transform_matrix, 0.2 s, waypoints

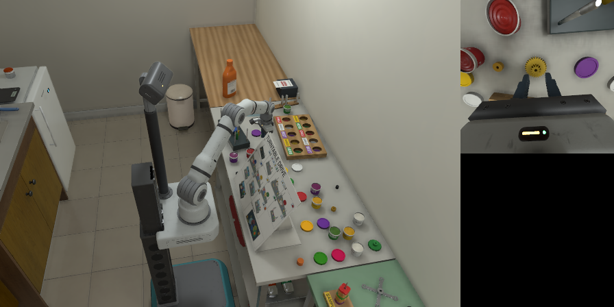R 545 464 78, 1 1 -100, -18 98 1, 33. Base. Camera -1 -1125 1462, 15 72 -67, 98 -20 1
matrix: -0.983 -0.183 0.013 0.545 -0.183 0.983 0.009 0.464 -0.014 0.006 -1.000 0.078; gripper: 0.033
base: 0.000 0.000 0.000

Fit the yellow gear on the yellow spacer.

matrix: -0.983 -0.181 0.020 0.545 -0.181 0.983 0.007 0.462 -0.021 0.003 -1.000 0.076
base: 0.000 0.000 -0.001
